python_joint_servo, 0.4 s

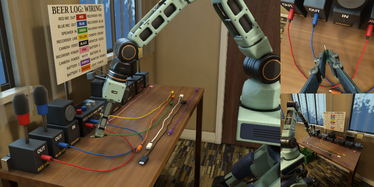R joints -30 30 5 101 -8 29 12, 528 326 84, 30 17 -94, 47 -88 -1, 10. Torso joints 280. Base. Camera 87 1077 480, 35 -89 -30, -93 -35 -3
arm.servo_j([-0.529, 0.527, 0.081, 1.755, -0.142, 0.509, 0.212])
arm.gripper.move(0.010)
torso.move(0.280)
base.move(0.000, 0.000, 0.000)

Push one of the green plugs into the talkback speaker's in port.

arm.servo_j([-0.700, 0.648, -0.142, 1.571, -0.157, 0.622, 0.630])
arm.gripper.move(0.000)
